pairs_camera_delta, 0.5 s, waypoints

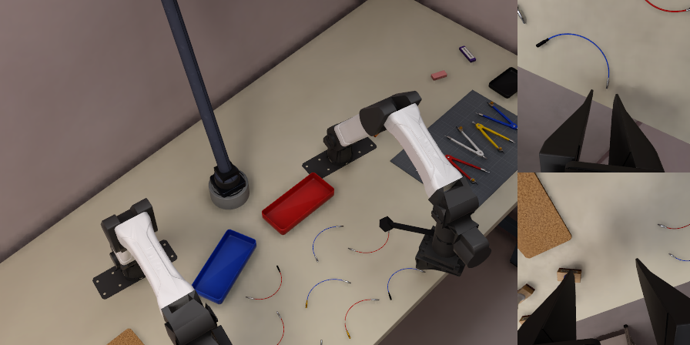R -119 367 1441, 9 58 81, 87 -44 23, 75. L 365 199 1620, 7 63 78, 48 -70 52, 26. Camera 1469, -7 -62 -78

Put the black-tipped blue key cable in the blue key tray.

L: position x=+0 y=+17 z=+32 rotation rx=+0.2 ry=-2.5 rz=-2.4 grip=-8
